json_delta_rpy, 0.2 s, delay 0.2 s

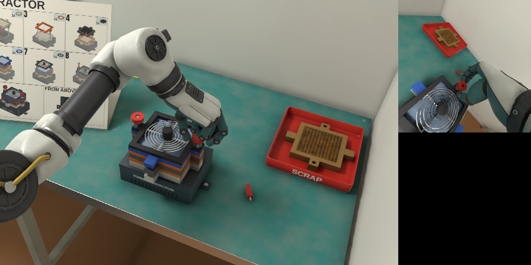R 450 -524 145, -1 0 -100, 30 -95 0, 30, tips 15 24 125, 24 69 125, 7 70 125, -10 43 56, -22 41 51. Base. Camera -126 -735 733, 68 25 -69, 39 -92 6

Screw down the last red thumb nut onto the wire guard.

{"arm": {"position": {"x": -0.2, "y": 0.6, "z": 0.0}, "rotation": {"roll": -0.1, "pitch": 0.0, "yaw": 21.0}, "grip": 0.36, "little": {"little_x": 0.4, "little_y": -0.3, "little_z": 1.4}}}
